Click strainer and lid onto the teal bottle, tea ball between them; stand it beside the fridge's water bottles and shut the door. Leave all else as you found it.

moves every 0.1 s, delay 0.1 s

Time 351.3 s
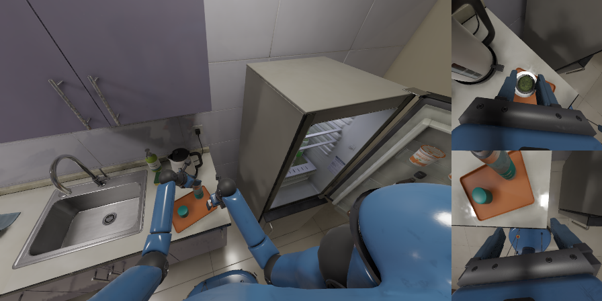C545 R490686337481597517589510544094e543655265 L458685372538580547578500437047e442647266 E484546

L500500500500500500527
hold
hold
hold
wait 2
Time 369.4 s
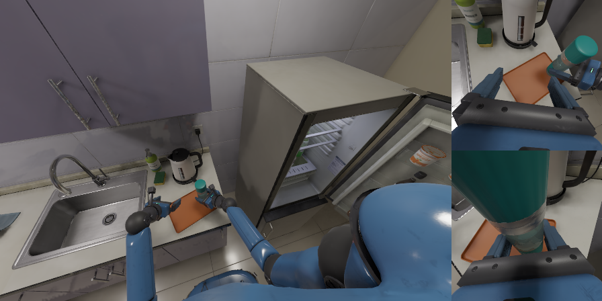C545 R464705359429547552559500581062e545655262 L430676338510571570599500487094e446655222 E484546

R534489464501505500500
R534488464500505501500
R534488464500505501500
R534488464500505500500
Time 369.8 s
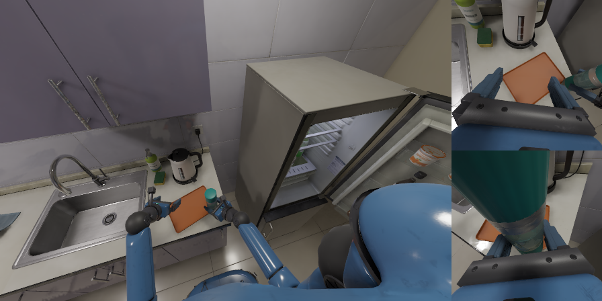C545 R479700343433547557565500576062e557654241 L430676338510571570599500487094e446655222 E484546

R533489465501505500500
R526491472501504501500
R518494481500503500500
R509497490
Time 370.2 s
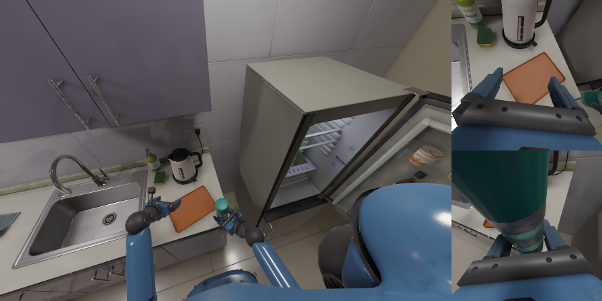C545 R493695329437547562570500571062e565647224 L430676338510571570599500487094e446655223 E484546

hold
hold
hold
hold
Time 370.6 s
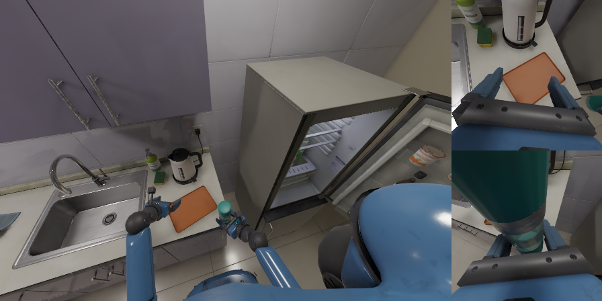C545 R495695326438547563571499570062e567646220 L430676338510571570599500487094e446655222 E484546

hold
R501499499
hold
hold
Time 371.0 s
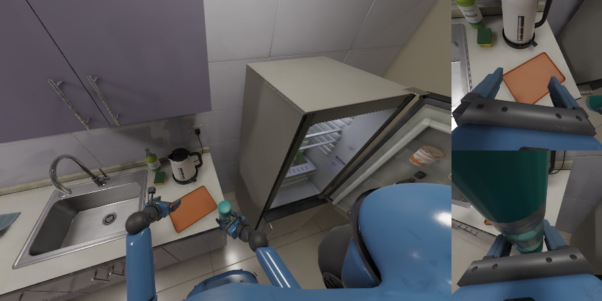C545 R495695326438547563571499570062e566646221 L430676338510571570599500487094e446655222 E484546

hold
B500499500
B499495500
B498489500
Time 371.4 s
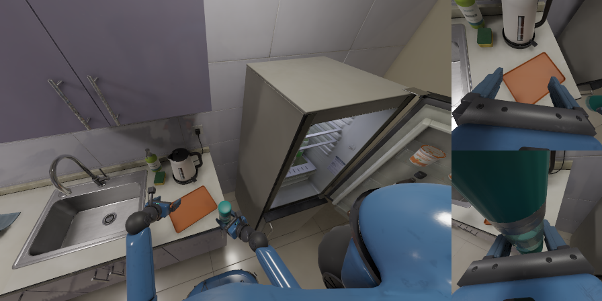C545 R495695326438547563571499570062e567646220 L430676338510571570599500487094e446655222 E484546

B497482500
B496476500
R504499500500500501500 B495471500
B494467499
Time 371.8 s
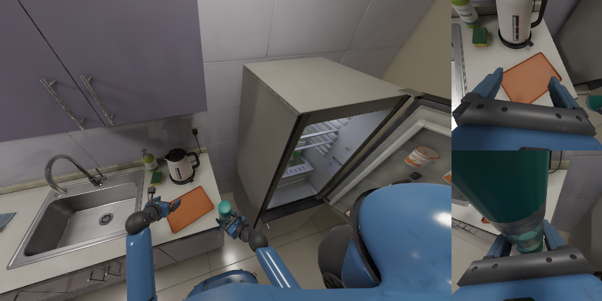C545 R496695326438548563571499570062e568646221 L431676338510571570599500487094e447655223 E484546

B493463499
R500499499 B493459500
B493456500
B492453500
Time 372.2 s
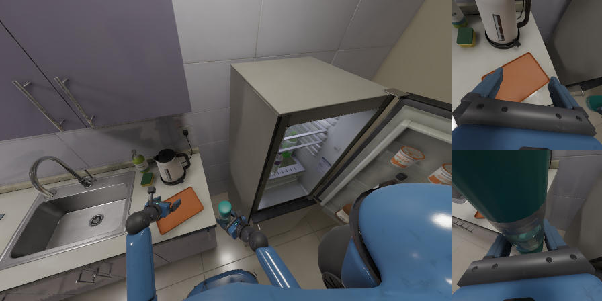C545 R496695326438547563571500570062e567646220 L430676338510571570599500487094e446655222 E484546

B491451499
B491449499
B491448499
B491448500
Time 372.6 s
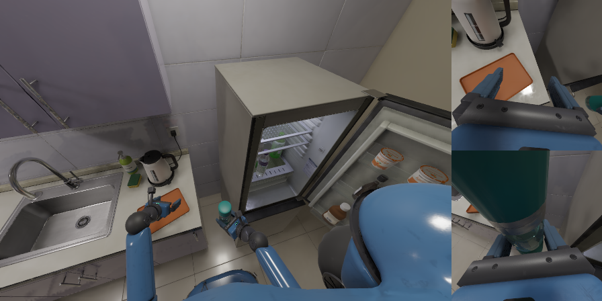C545 R495695326438547563571500570062e566646220 L430676338510571570599500487094e446655222 E484546

B491449500
B492451500
B492452500
B492455499
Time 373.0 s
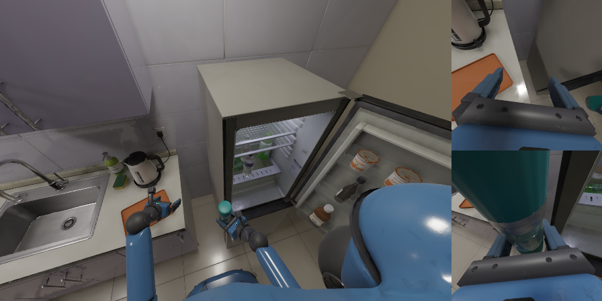C545 R495695326438547563571500570062e566646220 L430676338509571570599500487094e445655222 E484546

B492458499
B493462500
B495466500
B495471500
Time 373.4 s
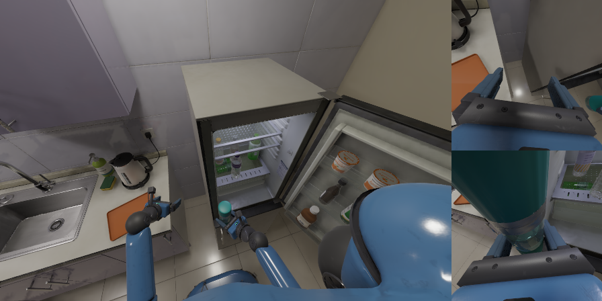C545 R495695326438547563571500570062e566646220 L430676338509571570599500487094e445655222 E484546

B496476500
B497482500
B498487499
B499493500
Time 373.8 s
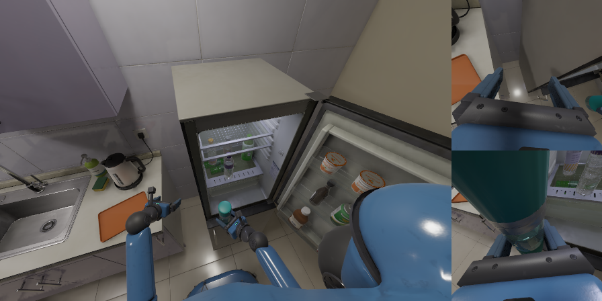C545 R495695326438547563571500570062e566646220 L430676338509571570599500487094e445655222 E484546

hold
hold
hold
hold
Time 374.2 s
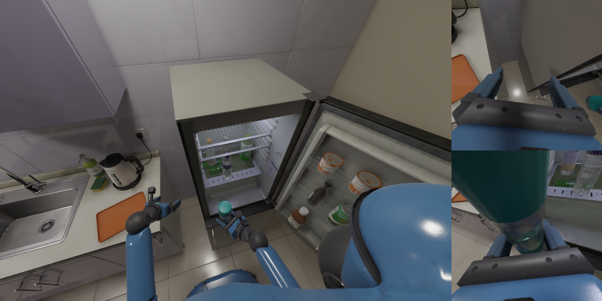C545 R495695326438547563571500570062e566646220 L430676338509571570599500487094e445655222 E484546

hold
hold
R507499511500502500500
R513500525500504500500
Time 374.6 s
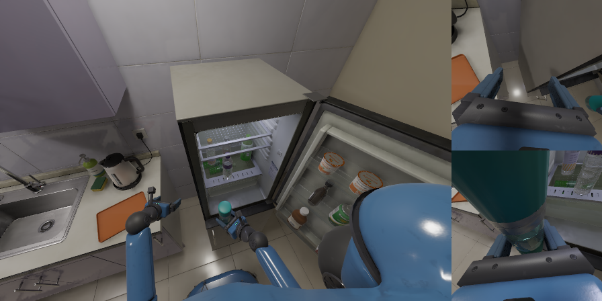C545 R495695326438547563571500570062e566646220 L430676338510571570599500487094e446655222 E484546

R518500537500505500500
R523500545500506500500
R525500549500507500500
R526500549500508500500
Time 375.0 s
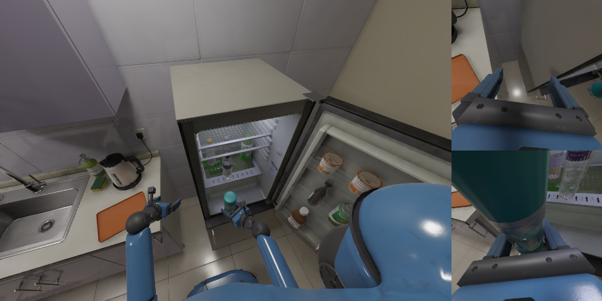C545 R503695341442547567576500565062e556650226 L430676338510571570599500487094e446655222 E484546

R526500548500508500500
R526500548500508499500
R526500547500507499500
R525500547500507500500
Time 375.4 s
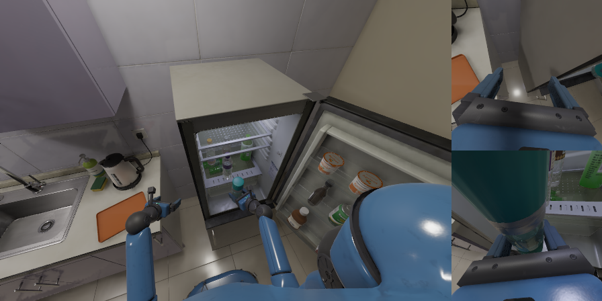C545 R514696363450547573583500556062e549654241 L430676338509571570599500487094e446655222 E484546

R525500548500508500500
R524500548500508500500
R521500549501507500500
R516501548501506500500
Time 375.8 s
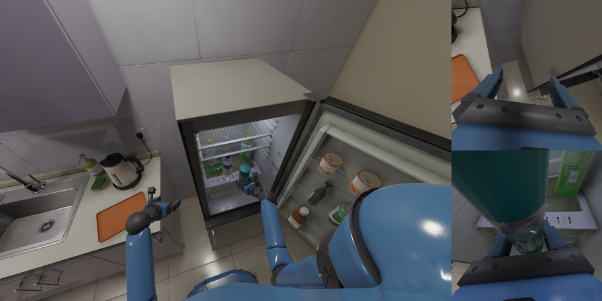C545 R526697384458547578588500547062e548655259 L430676338510571570599500487094e446655222 E484546

R506501545500504499500
R496501541500503499500
R487502539
R484503535
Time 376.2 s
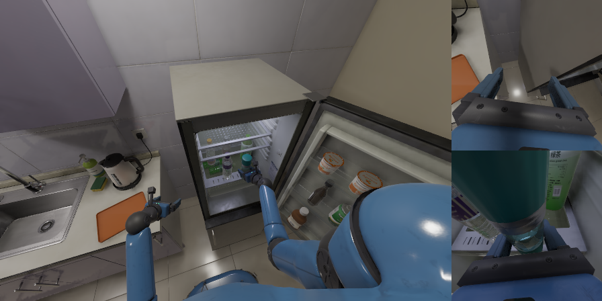C545 R529698404464547581591500541062e548653279 L430676338509571570599500487094e446655222 E484546

R486504526
R490506516
R494508507
R498508501500500500514
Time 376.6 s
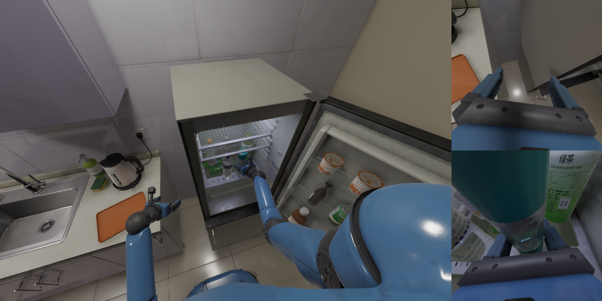C546 R524701417464547581591500540062e547648293 L430676338510571570599500487094e446655222 E484546

R499505499
hold
hold
hold
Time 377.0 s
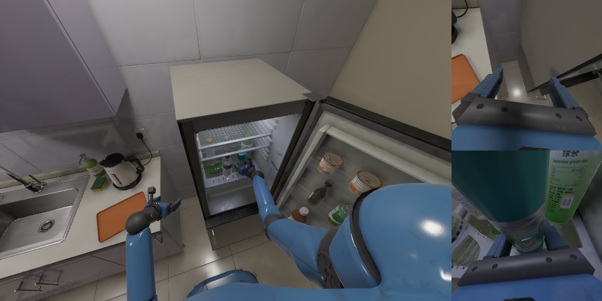C545 R523702418465547581591500540064e547647296 L430676338510571570599500487094e446655223 E484546

R500501500
hold
hold
hold
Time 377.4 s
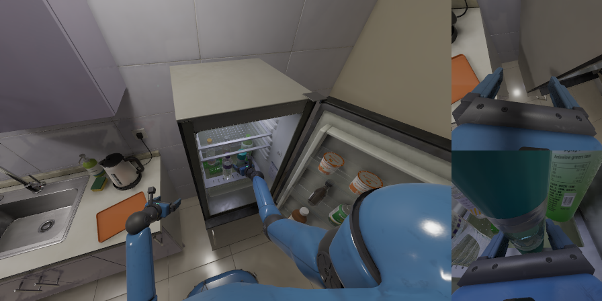C545 R523703418464547581591500540076e547647295 L430676338510571570599500487094e446655222 E484546

hold
hold
R499500501
hold
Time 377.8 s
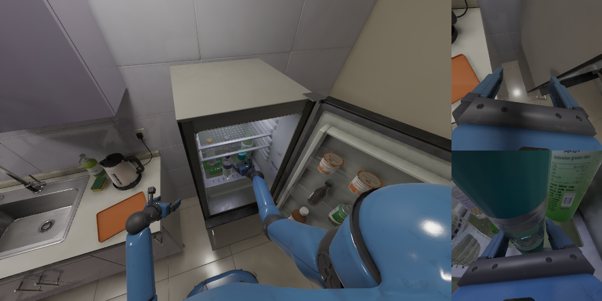C545 R523703418464547581591500540076e547647296 L430676338510571570599500487094e446655222 E484546

R499499500
hold
hold
R505500487499497499500 L489498495500499500500
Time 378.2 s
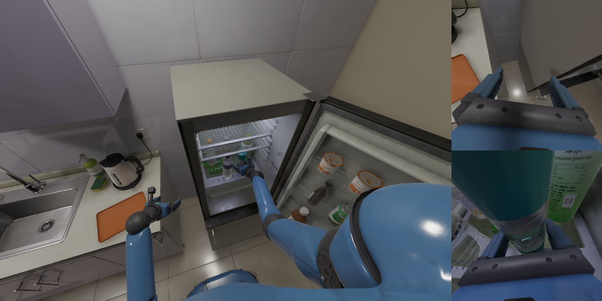C545 R523703418464547581591500540076e547647296 L430676338510571570599500487094e446655222 E484546

R511500473499495499500 L477497490500497500500
R515499460498493498500 L465496484500495500500
R516497451498491497518 L458495480500494500500
R512493446497489497500 L455494477500494500500
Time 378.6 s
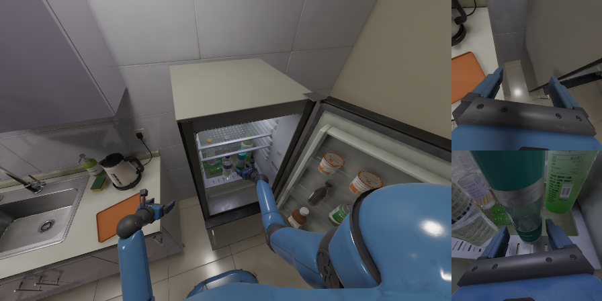C546 R527703407460550577588499547076e549651285 L421675334507571570600500491094e447655221 E484546

R505489446497488497500 L456494475500493500500
R497484449497488497500 L458495472500493500500
R491481450497487496500 L459495470500493500500
R486478451496487496500 L461495468499493501500
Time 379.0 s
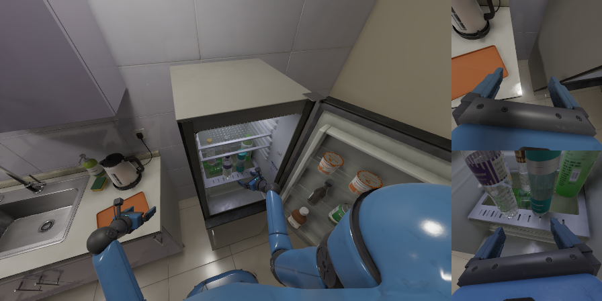C545 R530698384451555567579497561094e549655266 L402672323500570571600499500094e449655222 E484546

R484476452496487496500 L464495466499494501500
R483475453497487497500 L467495463500494500500
R483475453497487497500 L468495460500494500500
R483475453496487497500 L471495459499494500500
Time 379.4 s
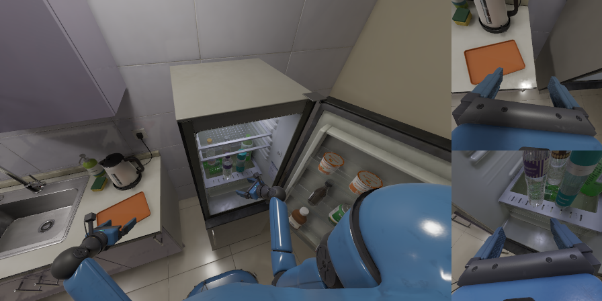C545 R523688363443562554566496575094e547655252 L386670308493570571600500510094e451655223 E484546

R483475453496487497500 L474495458499494500500
R483475453497487497500 L476495456500494500500
R483475452497487497500 L478495455500494500500
R483475452496487497500 L480496455499494500500
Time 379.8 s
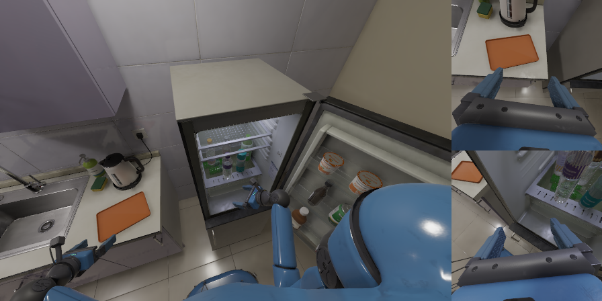C545 R516677342437567539551497586094e547654241 L374668289487570570598499518094e452655225 E484546

R484476454496488497500 L481496457499495500500
R487480463497490497500 L485497465500496500500
R490486474498492498500 L489498475500497500500
R495493486 L495499488
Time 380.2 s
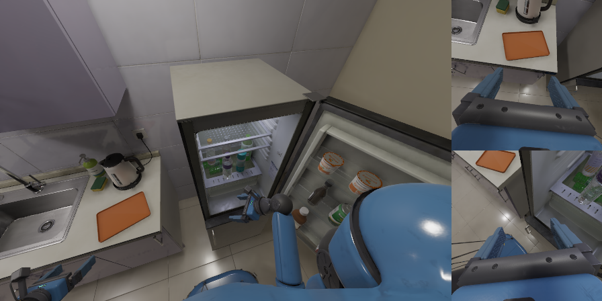C545 R510667323436572526536499593094e548652233 L366666271482570569597499526094e450655228 E484546

R498498496 L499500497499499500500
hold
hold
hold
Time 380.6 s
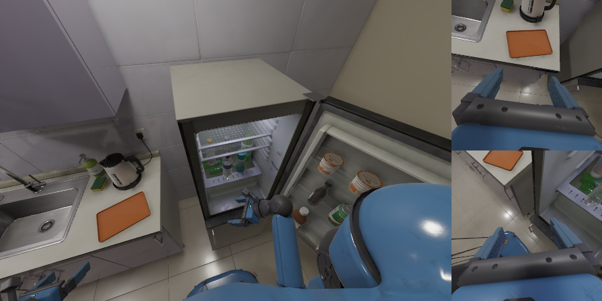C545 R509665319435573523532500595094e549652231 L364666268481571568596500527094e450655228 E484546

hold
hold
L499499500
L499499500
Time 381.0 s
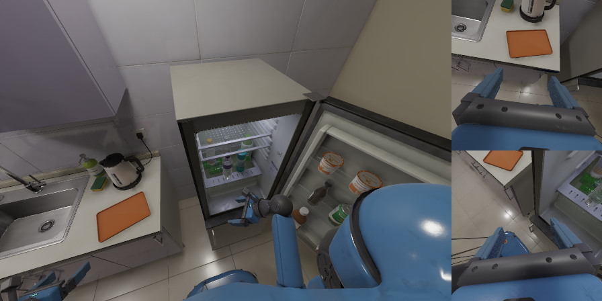C545 R509665319435573522532500595094e549652232 L364666268481571568596500527094e450655228 E484546

hold
hold
B499499499
B496496496
B492492491
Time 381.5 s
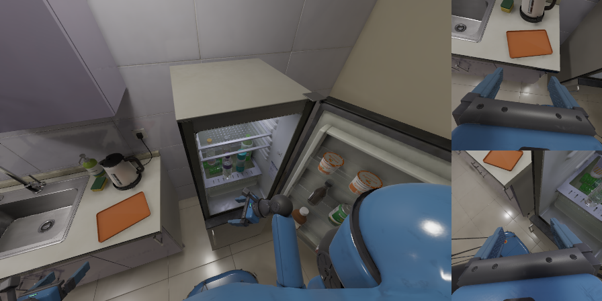C545 R509665319435573522532500595094e549652231 L364666268481571568596500527094e449655228 E484546

L502499499 B488487485
B484482480
B481478476
B477474473
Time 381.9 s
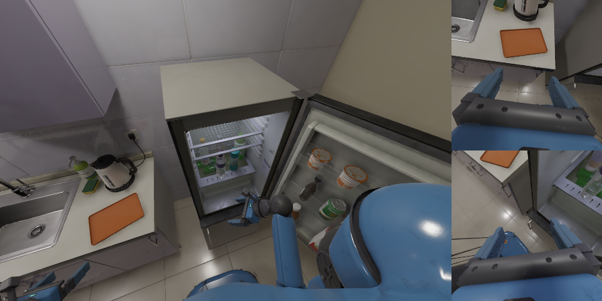C545 R509665319435573522532500595094e550652231 L365666268481571568596499527094e450655228 E484546

B474471469
B471469466
B469467463
B467465461
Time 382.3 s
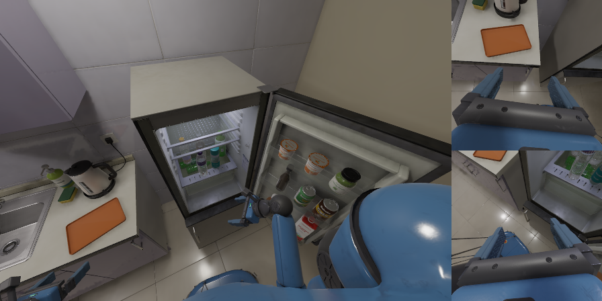C546 R509665319435573522532500595094e549652231 L364666268481571568596500527094e449655227 E484546

B467464460
B466463459
B465463458
B465463459
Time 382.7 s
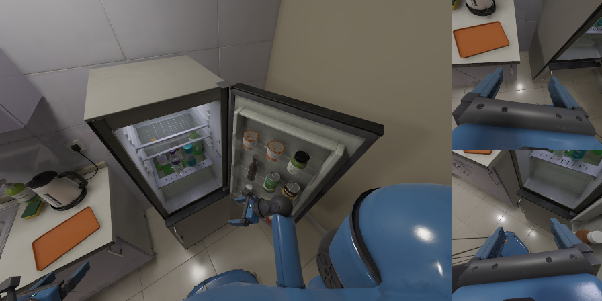C545 R509665319435573522532500595094e549652231 L364666268481571568596500527094e449655228 E484546

B467464460
B468465462
B470467464
B472470467
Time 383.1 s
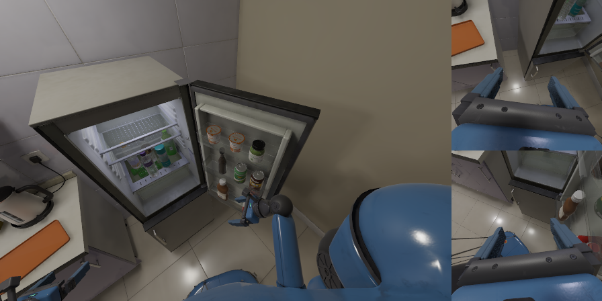C545 R508665319435573522532500595094e548652232 L364666268481571568596500527094e449655228 E484546

B475473470
B478476473
B482479477
B485483482
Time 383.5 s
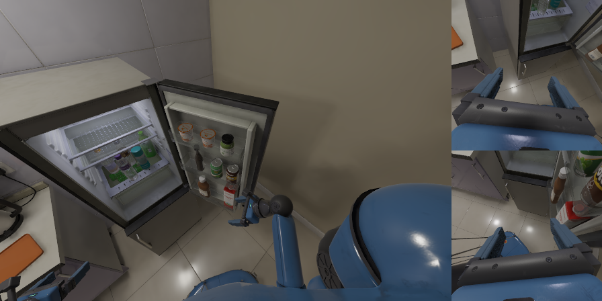C545 R508665319435573523532500595094e548652232 L364666268481571568596500527094e449655228 E484546

B489488487
B493493491
hold
hold
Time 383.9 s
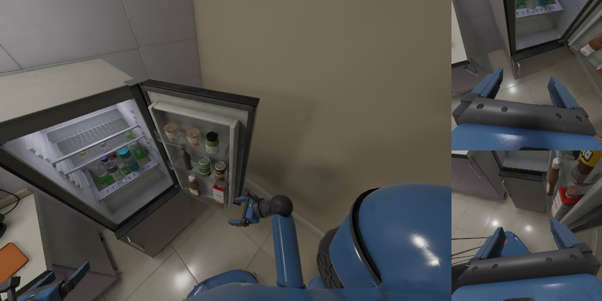C545 R508665319435572523532500595094e548652232 L364665268481571568596500527094e448655228 E484546

hold
hold
hold
hold
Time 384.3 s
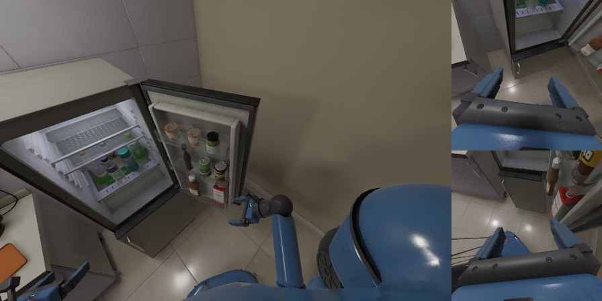C545 R509665319435573522532500595094e550652231 L365666268481571568596500527094e450655228 E484546

hold
hold
hold
hold
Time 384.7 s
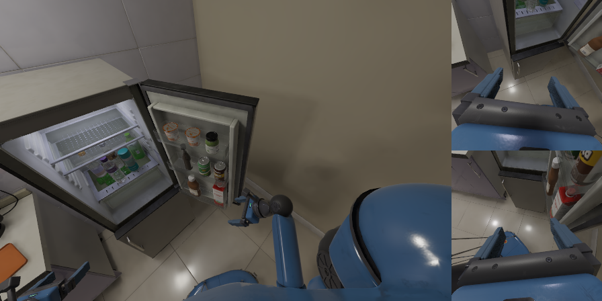C545 R508665319435573522532500595094e548652232 L364666268481571568596500527094e449655228 E484546

R507499510500501501500
R515499521
R522499531500502501500
R526498538500502502500
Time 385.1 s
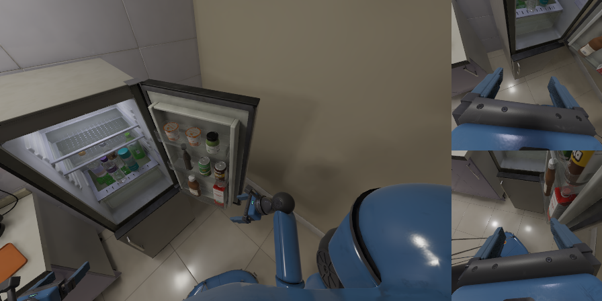C545 R512665324435572523533500594094e547653236 L364666268481571568596500527094e450655228 E484546

R528498542501501502500
R527498543501501501500
R526497543
R525497542500499501500
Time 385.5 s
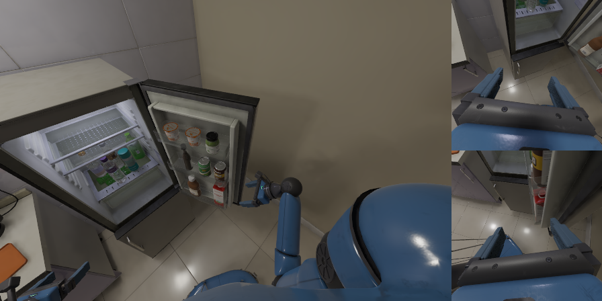C545 R523664341433570525535500594094e548655255 L364666268481571568596500527094e449655228 E484546

R525497543
R524496543501498500500
R522496544501497500500
R520496545500497500500
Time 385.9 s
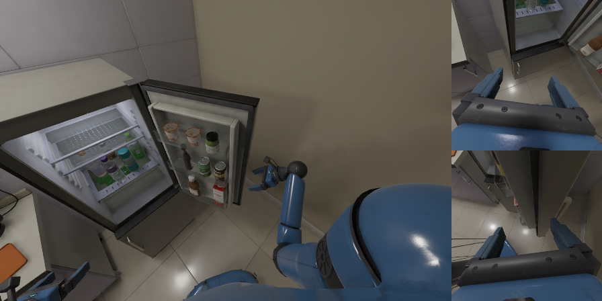C545 R534663360432569524533500594094e553653276 L364666268481571568596500527094e449655228 E484546

R517496546500496500500
R515495546501495500500
R510494547501494500500
R505493547501493501500
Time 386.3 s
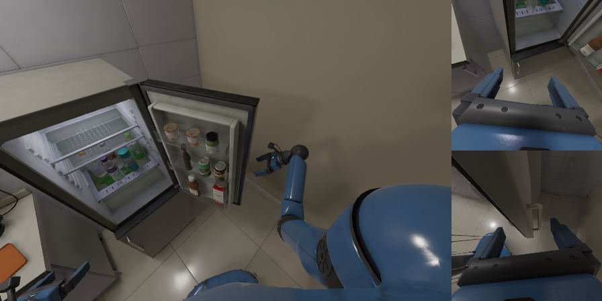C545 R542661380430568519526500597094e561645297 L364666268481571568596500527094e449655228 E484546

R494492545501490501500
R483492542500488500500
R471492533500488500500
R462491523501488501500
